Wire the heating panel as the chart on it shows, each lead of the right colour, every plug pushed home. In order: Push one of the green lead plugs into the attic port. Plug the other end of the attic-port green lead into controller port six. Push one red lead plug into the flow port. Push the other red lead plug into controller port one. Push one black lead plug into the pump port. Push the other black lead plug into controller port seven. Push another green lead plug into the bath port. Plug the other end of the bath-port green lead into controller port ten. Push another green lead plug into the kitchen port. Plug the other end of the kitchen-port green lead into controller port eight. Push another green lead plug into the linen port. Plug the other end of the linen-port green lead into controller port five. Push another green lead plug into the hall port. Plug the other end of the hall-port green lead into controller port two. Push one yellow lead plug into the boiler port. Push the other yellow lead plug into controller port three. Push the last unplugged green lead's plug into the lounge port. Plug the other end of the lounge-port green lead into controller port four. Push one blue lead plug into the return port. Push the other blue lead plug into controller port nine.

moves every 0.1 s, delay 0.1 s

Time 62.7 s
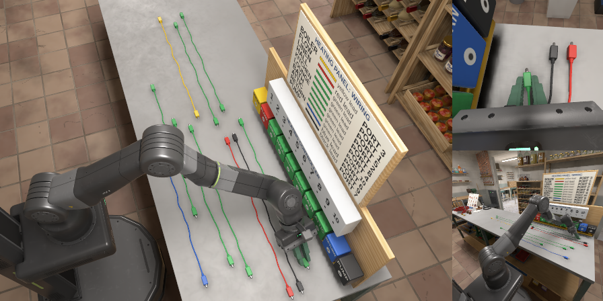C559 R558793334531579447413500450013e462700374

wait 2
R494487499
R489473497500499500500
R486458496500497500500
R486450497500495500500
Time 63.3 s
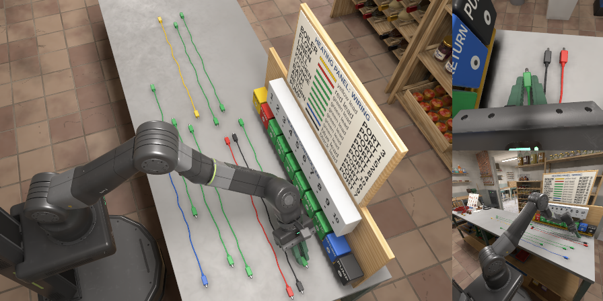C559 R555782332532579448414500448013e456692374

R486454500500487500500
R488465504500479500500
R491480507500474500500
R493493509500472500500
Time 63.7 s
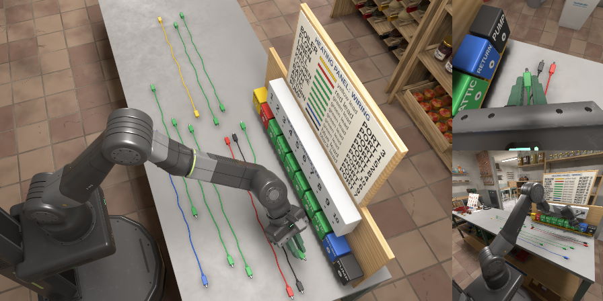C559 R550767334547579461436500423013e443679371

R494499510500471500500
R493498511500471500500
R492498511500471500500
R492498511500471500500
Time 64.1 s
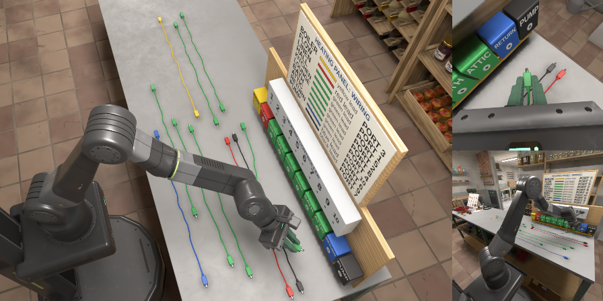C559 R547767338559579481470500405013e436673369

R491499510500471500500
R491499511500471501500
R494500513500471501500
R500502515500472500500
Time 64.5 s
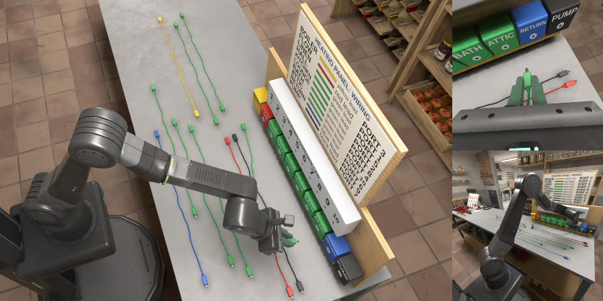C559 R544767343561579507512500401013e434672364

R514508516500479500500
R526513516500488500500
R526513514500494500500
R519508509
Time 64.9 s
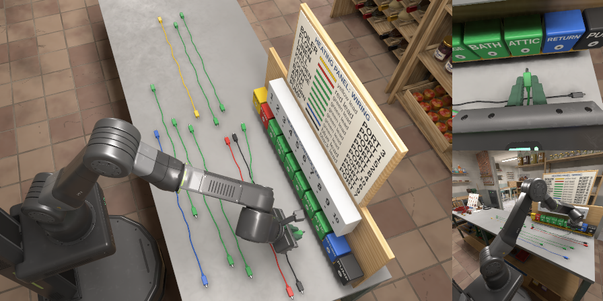C559 R554772349558579520533500406013e442679362

R509502504500500500500
hold
hold
hold
R504499502
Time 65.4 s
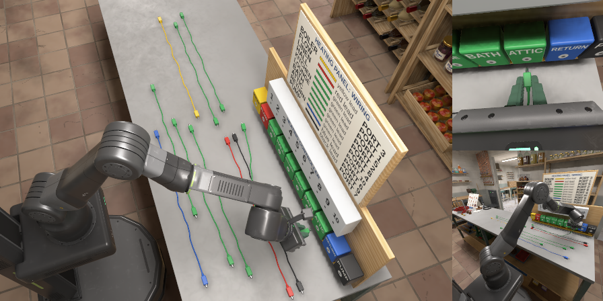C559 R556773350558579520533500406013e444680363

R509499504
R509500504
R506500503
R505498502
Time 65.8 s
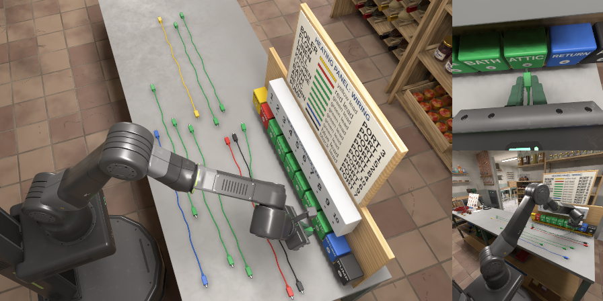C559 R560773351558579520533500406013e447683363

R505498503
R506499504500500499500
R507499504501500498500
R508499504
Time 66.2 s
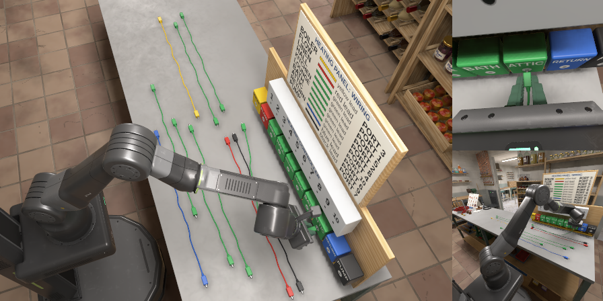C559 R562773351558579520533500406013e448684364

R509499504501500497500
hold
R505499503
hold
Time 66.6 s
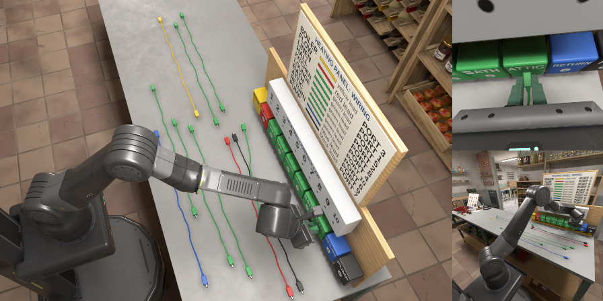C559 R563773352558579520533500406013e449685364

hold
R502499502500500499500
R499499501500500500513
hold
hold
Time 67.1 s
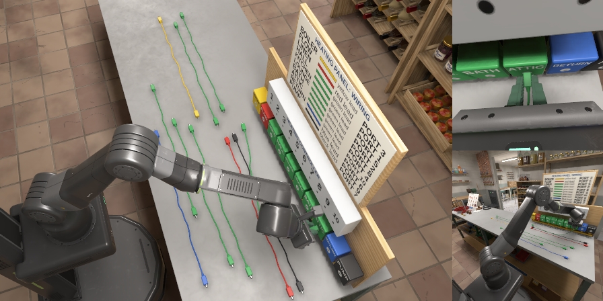C559 R563773352558579520533500406013e449684364

hold
R498497501
R494491499
R489485497
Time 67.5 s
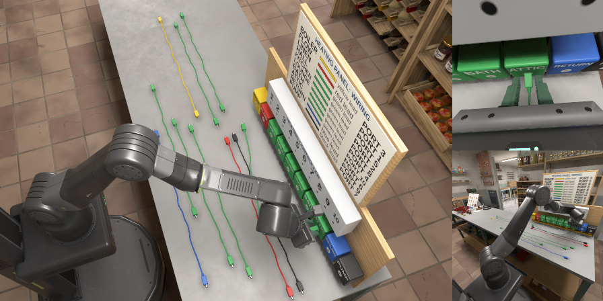C559 R562772352558579521533500406026e448683364

R480477496
R472471499499498500504
R468477520499491500500
R469488544500484500500
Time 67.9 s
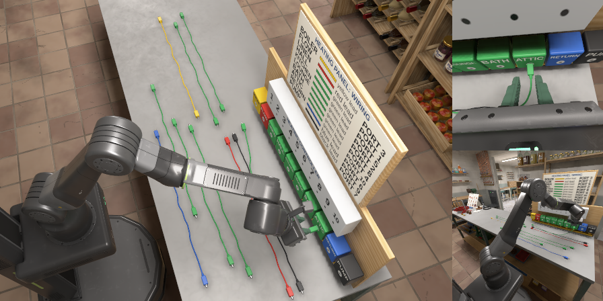C559 R552762354557579523538499408026e438674365

R473497557500481500500
R476500561500481501500
R477502562500480501500
R476502561500480500500
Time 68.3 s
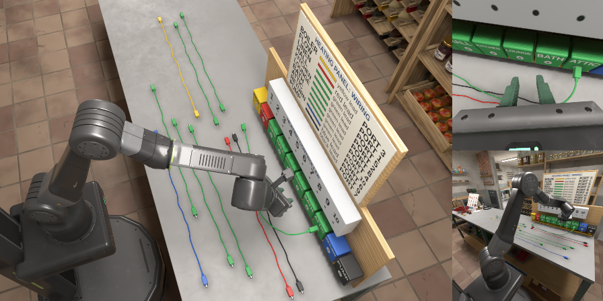C559 R541762379548579538563499422030e432670372

R476502561501480500500
R476501561501480500500
R477501560500480500500
R476501560500480500500
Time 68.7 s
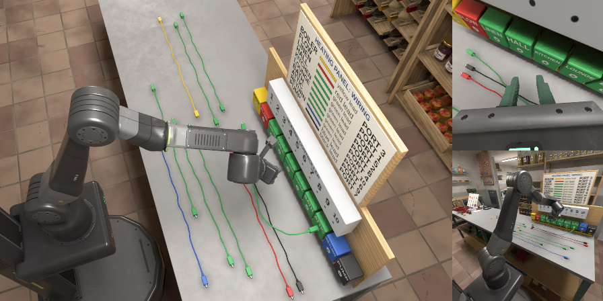C559 R530763409533579552585499447030e430669379

R476502560500480501500
R476502559500480501500
R476502559501480500500
R476502559501480500500
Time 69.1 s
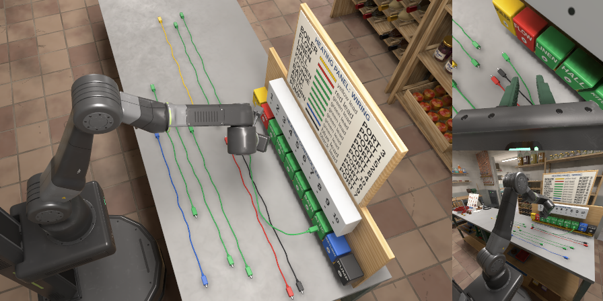C559 R521764432518579559596500471030e430670388

R478506558500480500500
R481512554500481500500
R490523539501485500500
R500531522501490500500
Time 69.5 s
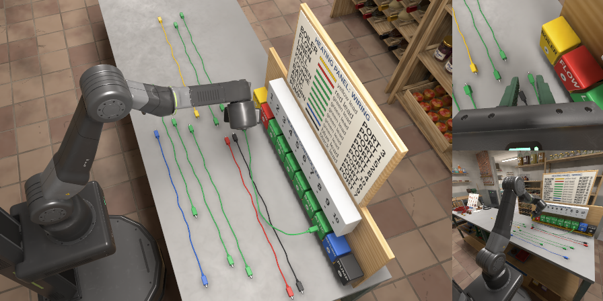C559 R514770454501579561600500498030e434676398

R506529510501495500500
R505521504500497500500
R502511500
hold
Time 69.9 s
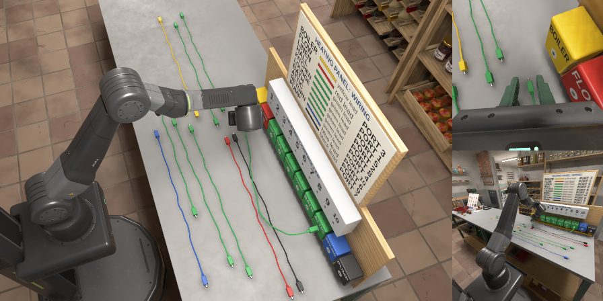C559 R516780457497579561600500504030e441682402

hold
hold
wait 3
R500499498
hold
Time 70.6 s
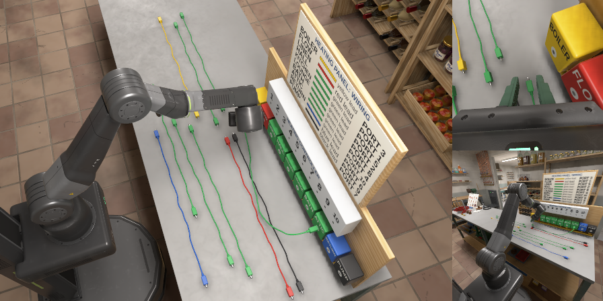C559 R516780457498579561600500504030e441682401

R499499499
hold
R499499500
R499503499500501500500
R499510499
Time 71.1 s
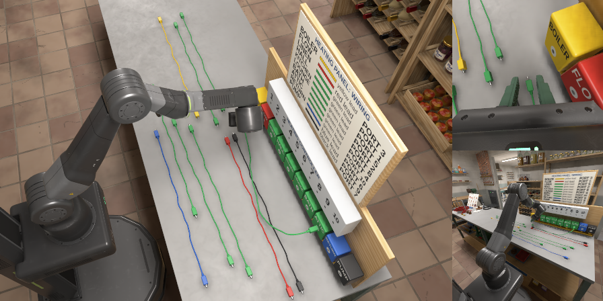C559 R516780457498579561600500503030e441682401

R500516499501502500500
R500520498501502500500
R499520498500502500500
R499517499
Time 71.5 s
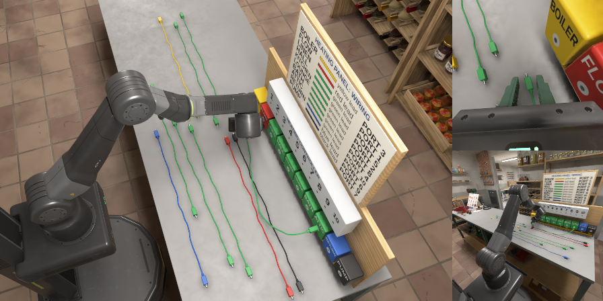C559 R516790456500579562600500500030e444685402

R499512500
R499508499
R499504499
hold
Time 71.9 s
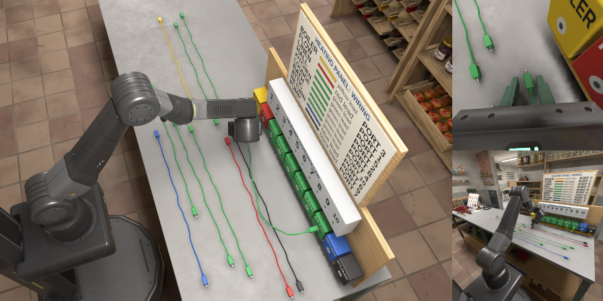C559 R516793456500579561600500501030e445687403

hold
R499499500500500500470
hold
hold
hold
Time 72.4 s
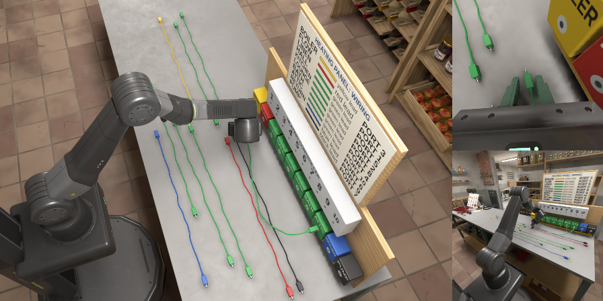C559 R516793456500579561600500501013e445687403

hold
hold
R495487498
R490472496500501499500
R485457494500502499500
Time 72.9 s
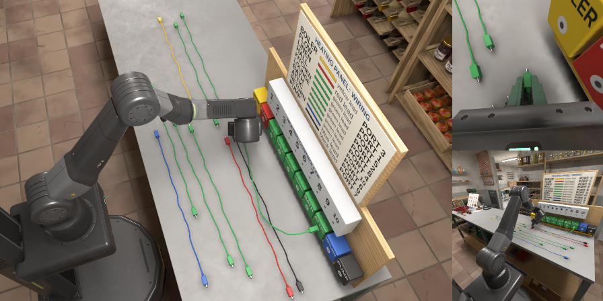C559 R514787455500579562600500500013e442683402

R485448491500505500500
R492447479500511501500
R500453465500517501500
R508462452500522500500
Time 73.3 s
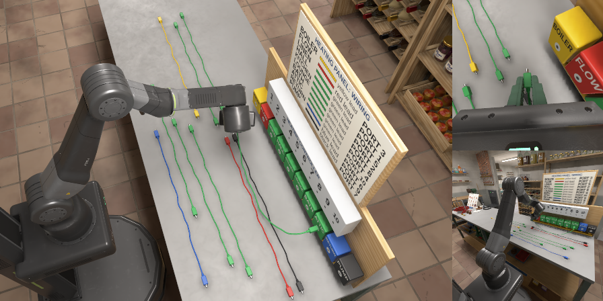C559 R511768449508579561599500488013e427670394

R513470445500526500500
R515473442500527500500
R516473441500527500500
R515473441499528500500
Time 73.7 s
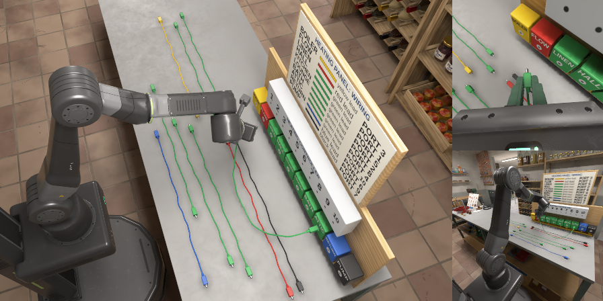C559 R516755425530579554587501451013e416662383

R515474441499528500500
R515473440499528499500
R515474440500527500500
R519476443500527500500
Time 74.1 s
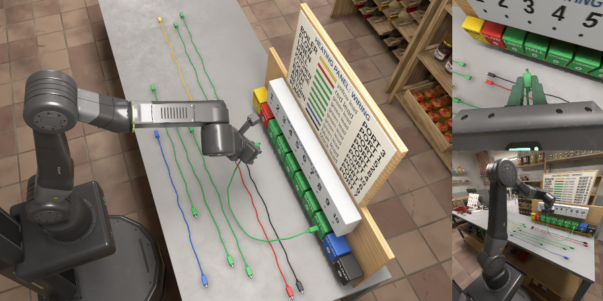C559 R523743399549579537560500420013e408659377

R527481451499525500500
R534494474499517500500
R538506496499508499500
R533510507
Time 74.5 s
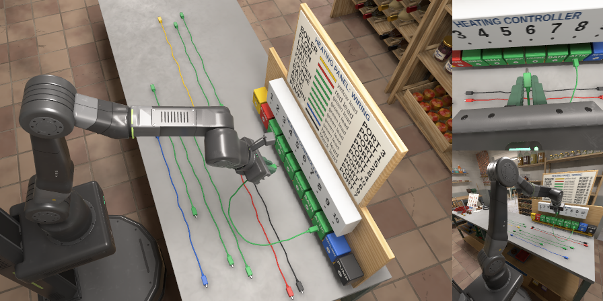C559 R535738383557579521533501406013e416662377

R523508508
R510503505
R502500502
R499499500
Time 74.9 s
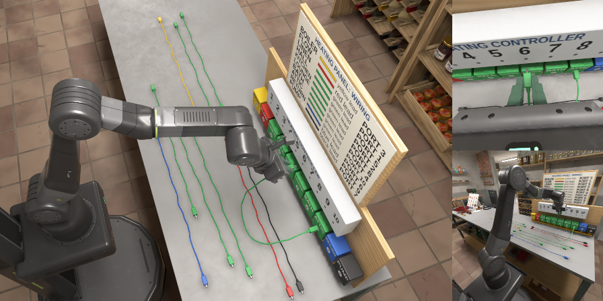C559 R544741385558579520533500405013e422664378

hold
hold
hold
hold
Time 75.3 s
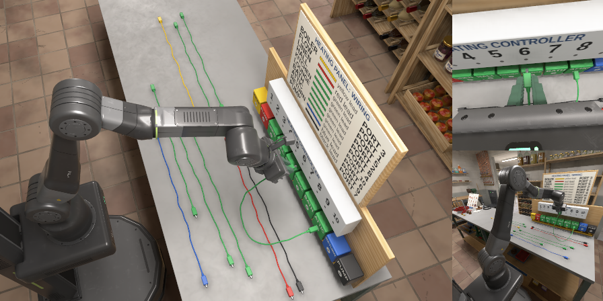C559 R544741385558579520533500405013e422665378

R498499501
hold
hold
hold
R504499502
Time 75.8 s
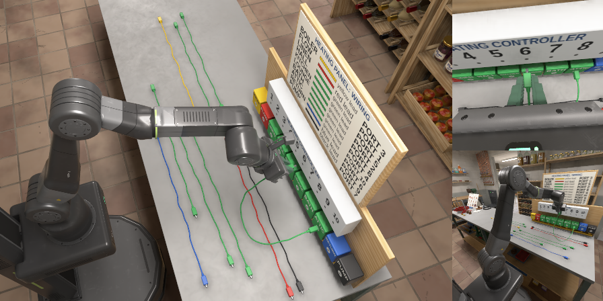C559 R544741385558579520533500405013e422664378

R509499503
R509499504
R507499503
R505498502
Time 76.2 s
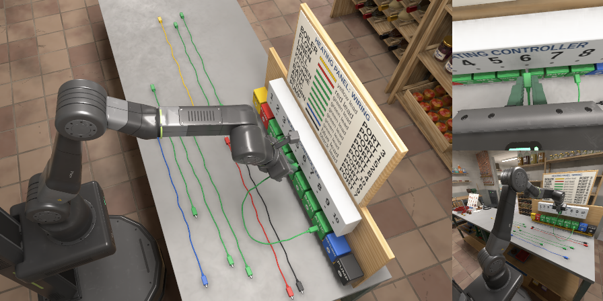C559 R548741386558579520533500405013e425666379

R505499502
R505499503
R506499503501500499500
R508499504501500498500
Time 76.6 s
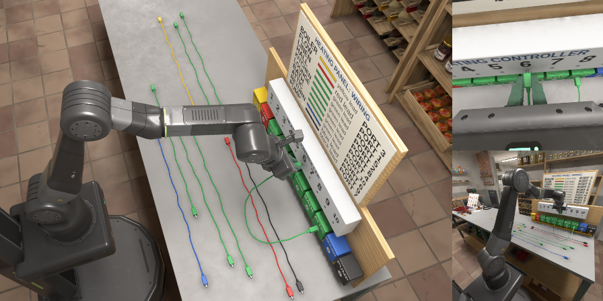C559 R549741387558579520533500405013e427667379

R508499504
R508499504501500497500
hold
hold
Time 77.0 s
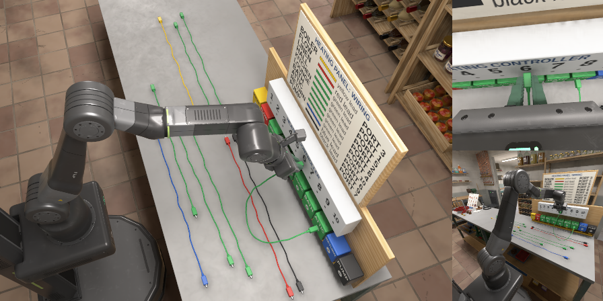C559 R551741387558579520532500405013e428668380

R501499501500500499500
R498499500500500500513
hold
hold
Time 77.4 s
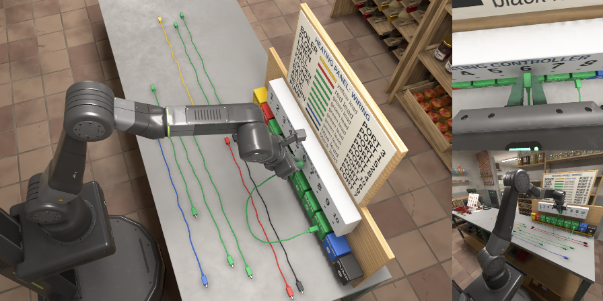C559 R551741387558579520532500405013e428668380

hold
R498498500
R495493498
R490486497
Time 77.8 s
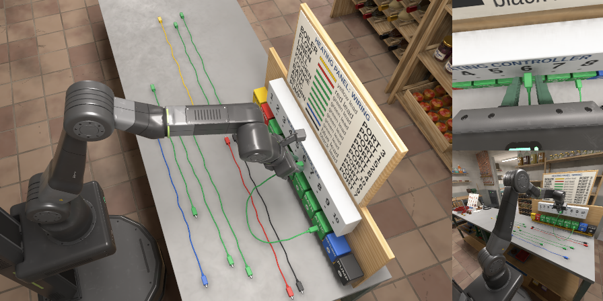C559 R551741387558579520533500405026e427667379

R481478495500499500500
R473475496500497500500
R468486509500489500500
R467503526500479500500
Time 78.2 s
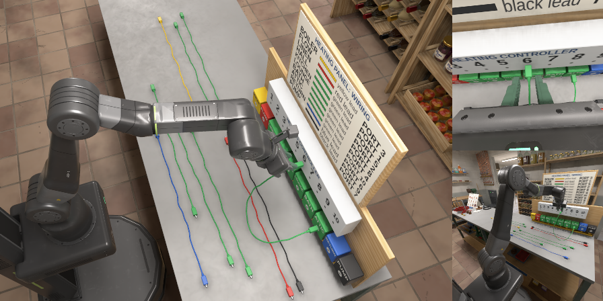C559 R540732387557579524540500408026e417662378

R470516536500474500500
R473520539500473500500
R474523540500473500500
R474524539500473500500
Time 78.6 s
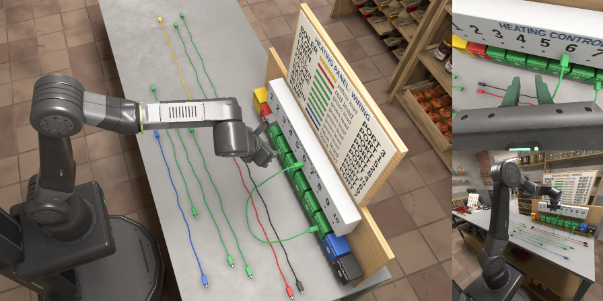C559 R529739401545579542568499427026e415661379

R474523539500472501500
R474523538500472501500
R474523538501473500500
R473523538501473500500
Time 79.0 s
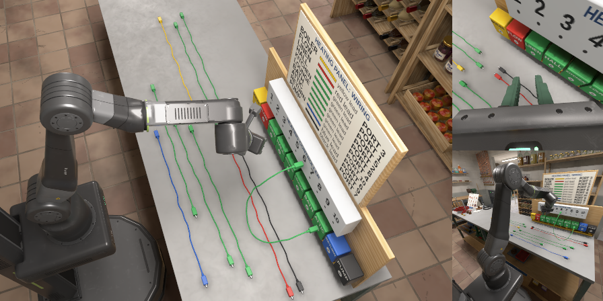C559 R518749418525579556592500460026e419664382

R473522537500472500500
R473523536500473500500
R474528533500474500500
R477532530500475500500
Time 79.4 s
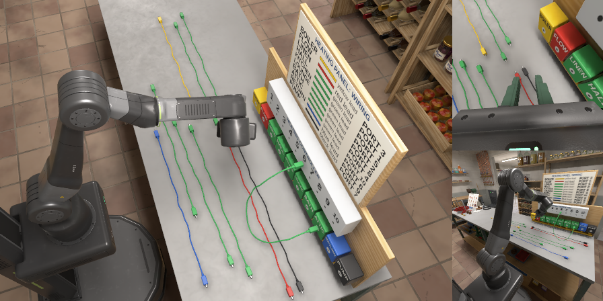C559 R507760434500579562600499500026e427668388

R484536521500481501500
R490536510500488501500
R495530503500494500500
R498521500500497499500
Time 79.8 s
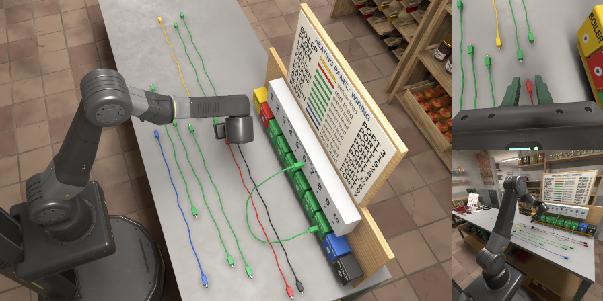C559 R501777442484579559597500526026e435675394

R499511499
hold
R499499500500500500500
hold
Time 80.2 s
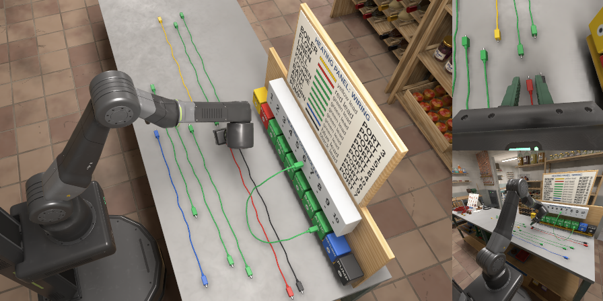C559 R501780442484579559596500527026e437676394

R500500500500500500497
R500506499500499500500
R499513498500497500500
R499518499500497500500
R499519499500497500500
